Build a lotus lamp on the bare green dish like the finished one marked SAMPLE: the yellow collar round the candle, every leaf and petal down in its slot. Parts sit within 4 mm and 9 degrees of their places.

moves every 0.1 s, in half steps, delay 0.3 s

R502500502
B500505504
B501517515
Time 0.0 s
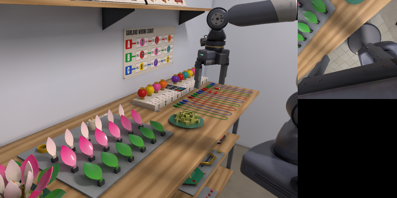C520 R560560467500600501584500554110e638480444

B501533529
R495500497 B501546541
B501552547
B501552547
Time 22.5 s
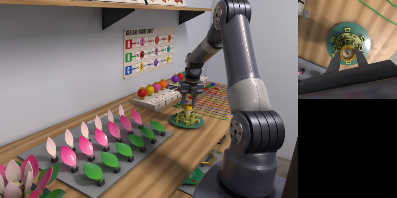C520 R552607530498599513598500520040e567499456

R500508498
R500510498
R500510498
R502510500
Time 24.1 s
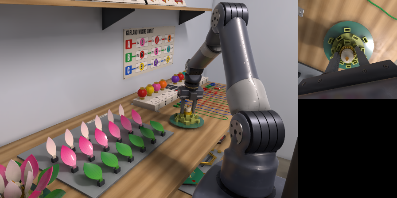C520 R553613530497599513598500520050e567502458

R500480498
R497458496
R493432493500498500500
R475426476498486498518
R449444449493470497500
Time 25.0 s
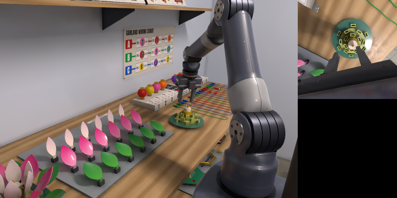C520 R545597523497599510594500534049e564494447

R428514424490452492500
R431524428491454494500
R441532438493460495500
R454538452495468495500
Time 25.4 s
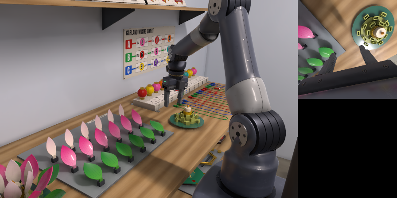C520 R528597506500600502575499566067e557492441

R470538469497480496500
R485532485
R497520494
hold
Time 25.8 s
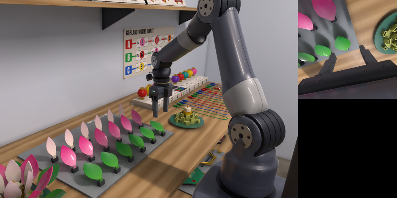C520 R516605494504600498554499584067e550494441

hold
hold
hold
R502504502
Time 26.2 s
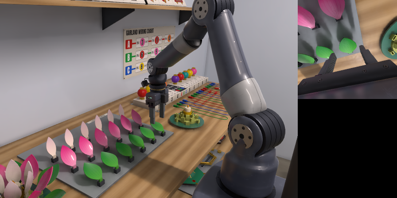C520 R515608493504600498553500585067e549495442

R503514504500498500500
R501528504
R500538502
R502538500
R502534500
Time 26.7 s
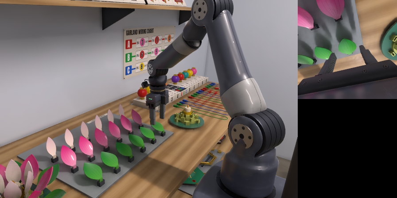C520 R515612494505600498552500585067e548497444

R502524500
R502516500502500502483
hold
R500500500500500500500
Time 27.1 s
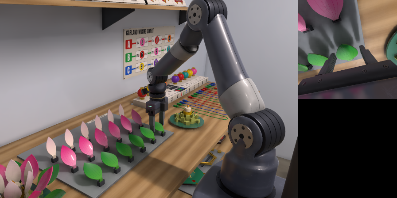C520 R515619494505600498552500585067e546500447

hold
hold
hold
hold
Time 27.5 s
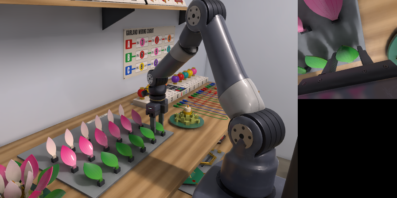C520 R515620494504600498552499585055e545500448

R500494500
R500488500
R500476500
R502466502
R511458512500504500500
R520452529500510500500
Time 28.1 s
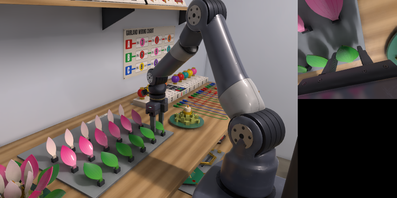C520 R515618494504600498552499585055e546499446

R537448552500524502500
R549450572500540502500
R558454589500548502500
R564462596502552500500
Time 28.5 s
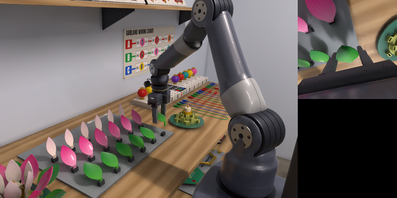C520 R519608501503600498560499580055e551496445

R566470597502554500500
R567478601502554502500
R567486603502554502500
R567496601504554499500
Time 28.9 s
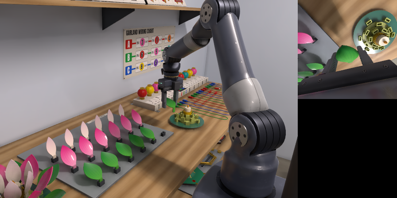C520 R533599521502600498586500551055e558499453

R566512597504552499500
R560530588502548500500
R546550566502536500500
R526562540504520499500
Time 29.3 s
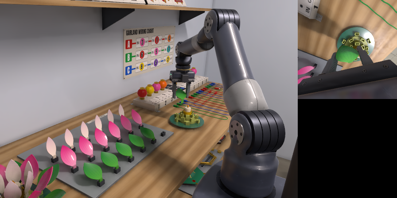C520 R547598543500600499599500513055e564510466

R511550514504508499500
R502532502
R500514498
hold
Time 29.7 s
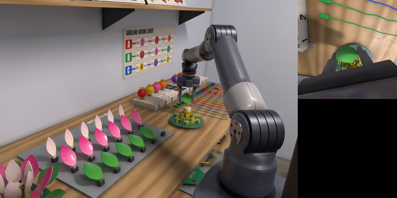C520 R554610553500600500600500495055e566520475

hold
hold
R501502496496502503500
R501506494495502505500
R501510496
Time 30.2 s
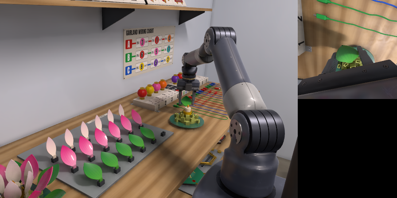C520 R554612553500600500600500495055e566521476

R499510496
R499510496
R500510498
R500510498
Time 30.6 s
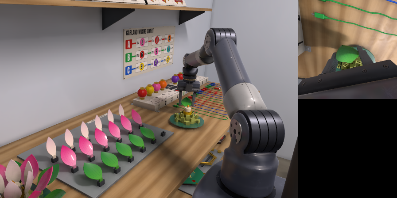C520 R554614553498600498600502494055e567522477

R500512498
R501514496
R499496496
R498492492
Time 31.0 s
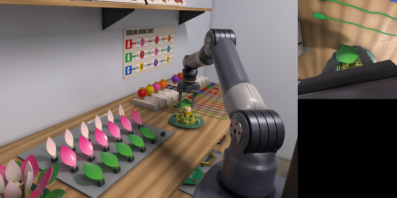C520 R554615553498600498600502494055e567523477

hold
hold
hold
hold
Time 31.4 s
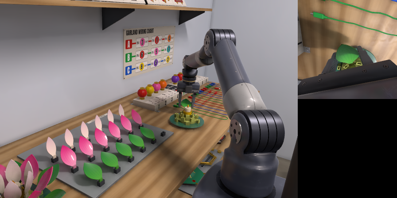C520 R554615553498600498600502494055e566523477

hold
R502504498
R502508498
R501510496
R501512494
R501514494
R501496494
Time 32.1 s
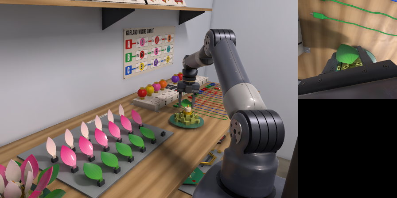C520 R554615553498600498600502494055e567523477

hold
hold
hold
R500498500
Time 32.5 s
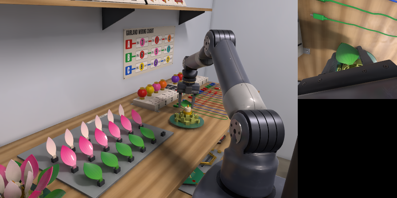C520 R554615553498600498600502494055e567523477

hold
R502494498
R501486496
R500480498
R500480498
R500486498
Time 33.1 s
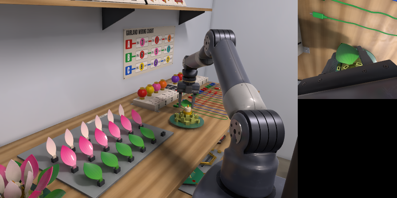C520 R554615553498600498600502494055e567523477

R502492498
hold
hold
hold
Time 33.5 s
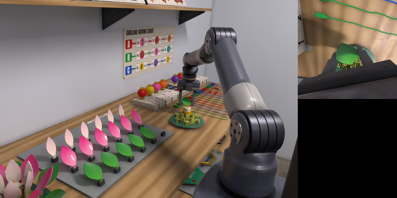C520 R554612552498600498600502494055e567522476

R500500500508500498500
R500500500516500497500
R500496500527498495500
R502496502532498496500
R502498500524500497500
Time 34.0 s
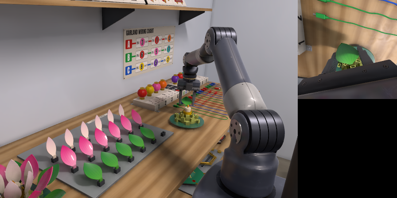C520 R554612553499600502600501494055e566519474

R502502500514500497500
R500502500
hold
hold
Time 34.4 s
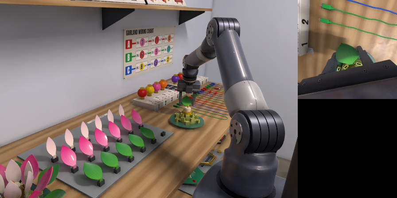C520 R554612553501598520600500495055e566512469

hold
R500498498496502503500
R499498496491502504500
R499498496490502502500
R499498496492502502500
